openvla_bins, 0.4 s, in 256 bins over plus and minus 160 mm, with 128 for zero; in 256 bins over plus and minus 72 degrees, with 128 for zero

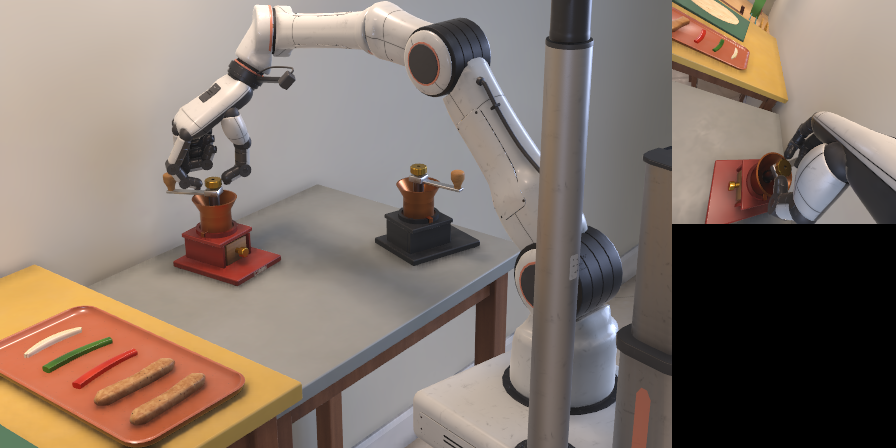R -217 -65 1966, 3 91 42, -93 18 -32, 18, tips 24 39 155, 24 94 157, 9 62 105, -14 57 94, -31 56 85. Camera 866, -3 -92 -40

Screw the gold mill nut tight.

127 128 128 126 100 116 34 128 128 128 128 128 128 128 128 128 128 128 128 128 128 128
